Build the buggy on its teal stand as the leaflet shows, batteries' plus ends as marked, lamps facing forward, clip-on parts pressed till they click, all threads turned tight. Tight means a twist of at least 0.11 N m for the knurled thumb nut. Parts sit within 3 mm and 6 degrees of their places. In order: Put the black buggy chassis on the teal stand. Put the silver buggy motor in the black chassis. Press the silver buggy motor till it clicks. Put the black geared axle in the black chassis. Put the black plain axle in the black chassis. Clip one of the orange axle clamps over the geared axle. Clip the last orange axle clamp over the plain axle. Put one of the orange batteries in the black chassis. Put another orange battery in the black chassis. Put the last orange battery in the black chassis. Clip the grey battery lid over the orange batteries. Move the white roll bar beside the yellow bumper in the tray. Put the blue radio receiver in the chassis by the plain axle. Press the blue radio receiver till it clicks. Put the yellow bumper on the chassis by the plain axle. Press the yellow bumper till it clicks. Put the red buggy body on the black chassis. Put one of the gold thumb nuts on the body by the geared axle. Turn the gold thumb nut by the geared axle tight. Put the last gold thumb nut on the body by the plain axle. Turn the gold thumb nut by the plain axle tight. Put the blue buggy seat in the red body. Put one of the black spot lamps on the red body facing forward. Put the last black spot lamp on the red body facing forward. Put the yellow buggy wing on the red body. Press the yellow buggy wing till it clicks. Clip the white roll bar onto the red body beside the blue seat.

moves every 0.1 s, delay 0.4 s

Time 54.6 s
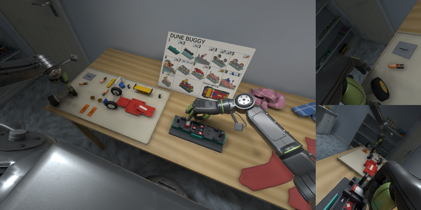C555 R537636325457590500412458521000t521545580i517548625m506543575r490540566l478539560e603598253 L380635377500600499568499426075t515499624i524408626m507408625r490459566l479461560e380553290 E522555

R500506499 L501507499
R500507499 L500515499
R501509498i500499500 L500518500
R501511498 L501518500
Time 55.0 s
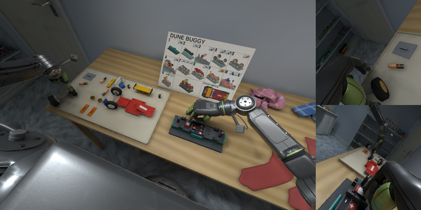C555 R537637324456590500412457521000t521545580i517548625m506543575r490540566l478539560e603599252 L380635377500600499568499426075t515499624i524408626m507408625r490459566l479461560e380553290 E522555

R501514498 L500514499
R501516498 L501510500
R502519498i501497499 L500507500
R501521497 L501507500500501500500
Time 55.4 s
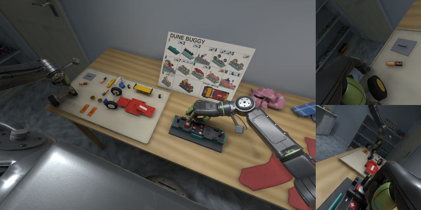C555 R537638325455589500413456520000t521545580i517550625m506543575r490540566l478539560e602600252 L380642378501600499568499426075t515499624i524408626m507408625r490459566l479461560e382557293 E522555

R501521497 L501505501
Ri500496499
hold
Ri500495498 Lt500494500i500504500m500505500
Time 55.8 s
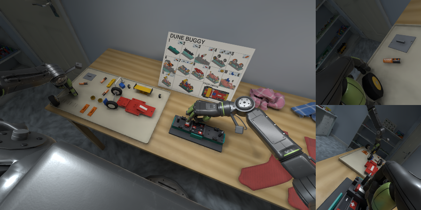C555 R538638325454589501413455520000t521545580i517551626m506543575r490540566l478539560e602600253 L380646378501600500568499426075t515499624i524408626m507408625r490459566l479461560e382559294 E522555

Ri501493498
Lm500505500
Ri501494498 Lt500495500i500504500m500505500
Lt500495500i500504500m500505500
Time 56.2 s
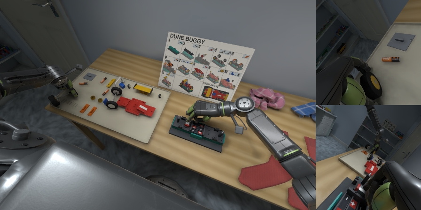C555 R537638325454589501413454520000t521545580i517551625m506543575r490540566l478539560e602600253 L380647378501600500567499426075t515498624i524408626m507408625r490459566l479461560e383560295 E522555

Ri501493498 Li500504500m500505500
Lt500496500i500504500m500501500
Ri501493497 Lt500501500i500504500
Li500499500
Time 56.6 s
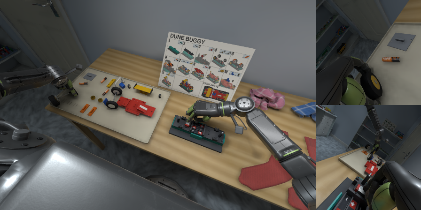C555 R537638325454589501413454520000t521545580i517550625m506543575r490540566l478539560e602600253 L380647378501600500567499426061t515491624i524414626m506415625r490459566l479461560e383560295 E522555

Lt500494500i500501500m500503500l500500499
Ri501494498 Lt501486499i500504499m500506499r500500497l500500497
Lt501482498i499508499m500508498l501500497
L501499501t501485498m500509498
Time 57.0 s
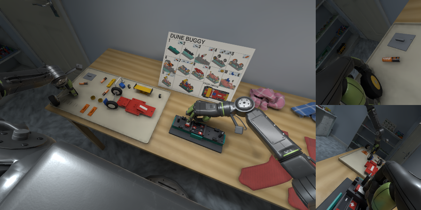C555 R537638325454589501413455520000t521544580i517547624m506543575r490540566l478539560e602600253 L380647378501600500567499426059t515491624i524417626m506416625r490459566l479461560e383560295 E522555

R502516498i500496499 L501496501t500484498i499509499m500510498r500500497l501499498
R501511498i500497499 L501493501i500509500m499510499l500500498
R501507498 L502489501r500500497l500500498
R501502499e502496502 L502484500r500500497l500500498
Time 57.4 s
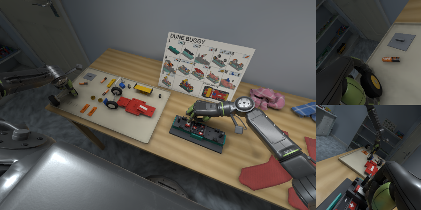C555 R537638325454589501413455520000t521544580i517546624m506543575r490540566l478539560e602600253 L380647378501600500567499426054t515487624i524418625m507418625r490460563l479461557e383560295 E522555

R501498503i500498499 L501478499
R500496506 L500476499t501484498i499508499m500509498r500499497l500499498
R499496504501500499500 L501484499
Ri499502501 L500493498
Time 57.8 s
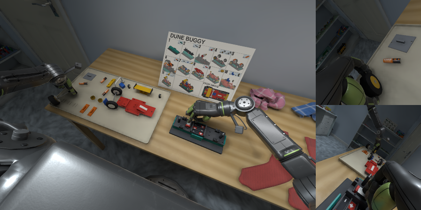C555 R537638324455589500413456521000t521544580i518546624m506543575r490540566l478539560e603599252 L380644378501600500567499426050t515485624i524421625m506421625r491460560l479460555e382557293 E522555

Ri499504501 Lt501485498i500508499m500509498r499499498l500499498
hold
R501499499i500502501
hold
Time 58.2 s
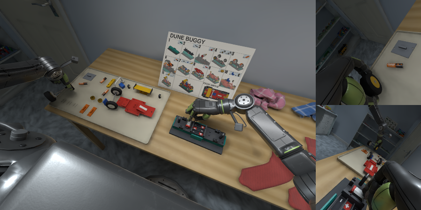C555 R537637326456590500412457521000t521544580i518544623m506543575r490540566l478539560e602598253 L380637377501600499567499426046t515483624i523422625m506422625r491459557l479459553e380554290 E522555

hold
R501499500 L501499499
hold
hold
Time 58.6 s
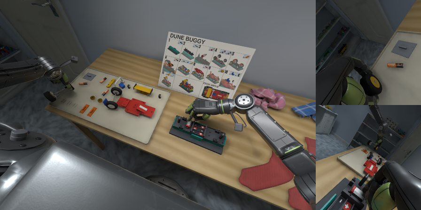C555 R537637326456590500412457521000t521544580i518546624m506543575r490540566l478539560e602598254 L380637377501600500567499426044t515483624i524423625m506423625r490458556l478458551e380554290 E522555

hold
R501499496
R502498493499500500500
R503498492499500501500
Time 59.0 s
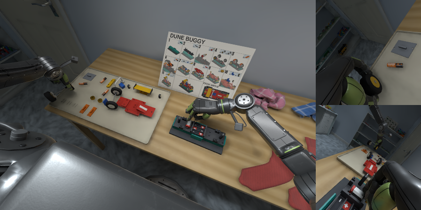C555 R537637326456590500412457521000t521544580i518547624m506543575r490540566l478539560e602598254 L380637377501600499567499426044t515482624i524424625m506424625r490458556l478458551e380554290 E522555

R503499492
R502502494
R501504498
R501506499
R501507499
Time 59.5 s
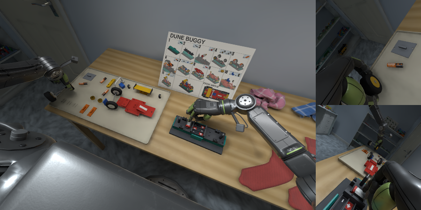C555 R538636324456590499412457521000t521544580i518547624m506543575r490540566l478539560e604598252 L380637377501600500567499426044t515482624i524424625m506424625r490458556l478458551e380554290 E522555

R501509498i499501500
R501512498
R500515498i499501500
R501518499
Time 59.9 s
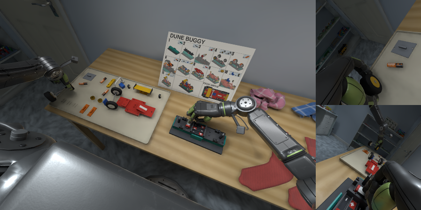C555 R538638324455589500412456521000t521544580i518547624m506543575r490540566l478539560e603599251 L380637377501600500567499426044t515482624i524424625m506424625r490458556l478458551e381554291 E522555

R501521498
R501523498
R501524499
R501524500
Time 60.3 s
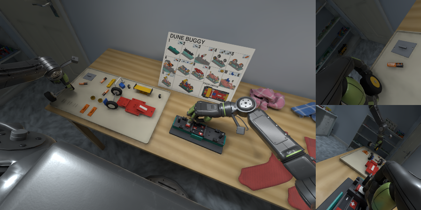C555 R538638324454589500413455520000t521544580i517547624m506543575r490540566l478539560e603600252 L380637378501600500567499426044t515482624i524424625m506424625r490458556l478458551e381555292 E522555

R501501502500500500500
Ri499502501
hold
hold
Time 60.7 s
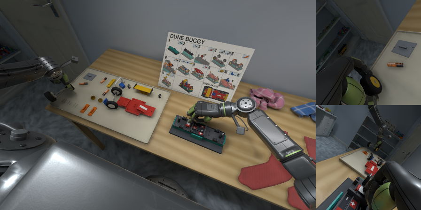C555 R538638325453588501413454520000t521544580i517548624m506543575r490540566l478539560e603600253 L380637378501600500567499426044t515482624i524424625m506424625r490458556l478458551e381555292 E522555

Ri499504501
hold
R499501500500500499500
R498500502499500498500i499504501 Lt500486497r500499500
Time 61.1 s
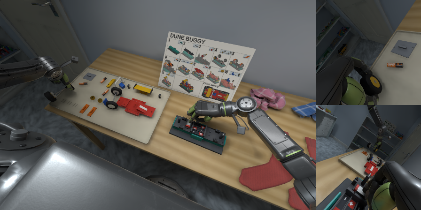C555 R538638324453588500414454520000t521544580i517547624m506543575r490540566l478539560e603600251 L380637377501600499567499426044t515482624i524424625m506424625r490458556l478458551e381554291 E522555

R497499503499501497500
R496498504500501497500
R497497502500500498500i499505501
R499498500i499506501
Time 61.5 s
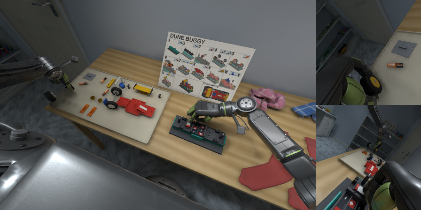C555 R538638325454589500413455520000t521544580i517546624m506543575r490540566l478539560e602600252 L380637378501600500567499426043t515482624i524424625m506424625r490458556l478458551e380554291 E522555

hold
Ri500502501
Ri500501500
Ri500499500
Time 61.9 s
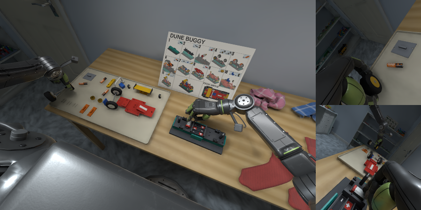C555 R537637326457590499412458521000t521544580i517548624m506543575r490540566l478539560e602599253 L380637377501600499567499426043t515482624i524424625m506424625r490457556l478458551e381554290 E522555

R504497498501501499500 L504498497500502500500
R514490495503502497500 L516495492500508500500
R527484492506503496500 L527492487500514501500
R540482488508504494500e527485476 L533491484500518501500
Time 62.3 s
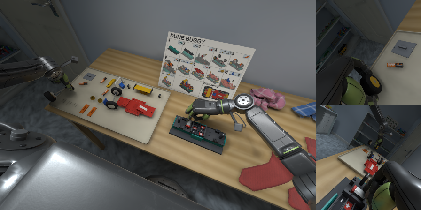C555 R537637326457590500412458521000t521544580i517549625m506543575r490540566l478539560e602599253 L380637377501600500567499426043t515482624i524424625m506424625r490457556l478458551e380554290 E522555

R547483486509504493500e529483471 L536492483499519500500
R550482486509505492500e527483468 L536493483499519500500
R550484486509505492500e524483467 L536494483500519500500
R550484486510505492500 L535493484500519500500
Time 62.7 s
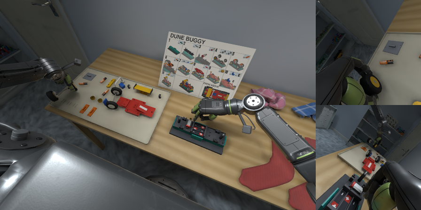C555 R548632323463593508410462522000t521544580i517548624m506543575r490540566l478539560e610595246 L390635373500600500553500415043t515482624i524424625m506424625r490457556l478458551e379550287 E522555

R550485486509505492500 L535494483499519500500
R550485486509505492500 L535494483499519500500
R551485486509505491500 L536494483500519500500
R551486486509505491500 L536494484500518500500
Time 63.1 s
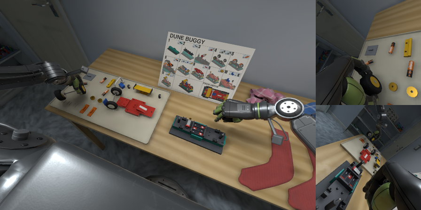C555 R572625318477594526407471524000t521544580i517548624m506543575r490540566l478539560e621588232 L406632366499600499523499403043t515482624i524424625m506424625r490457556l478458551e378546284 E522555

R549488486508505491500e510478470 L536494484500518500500
R544490488507505492500 L536494483500519500500
R535493490506504494500 L535494483500519501500
R519497494 L535494483500519500500
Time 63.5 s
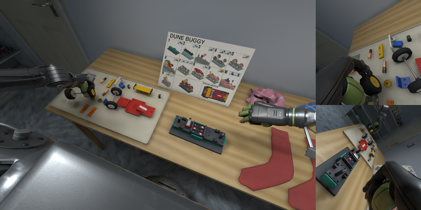C555 R591619313490592538406478527000t521544580i517548624m506543575r490540566l478539560e626580218 L420630360499600499499499400043t515482624i524424625m506424625r490457556l478458551e377544283 E522555

L535495484500519500500
R500499500500500499500 L535495484500519500500
L535495484500519500500
L535495483500519500500
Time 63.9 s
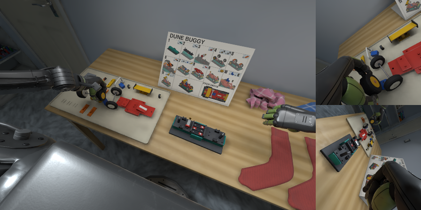C555 R606616310500589546406484531000t521544580i517548624m506543575r490540566l478539560e628574209 L437628352498600500468499405043t515482624i524424625m506424625r490457556l478458551e377544284 E522555

L535495483500518500500
L535495483501518500500
L536495483501519500500
L535495484500519500500
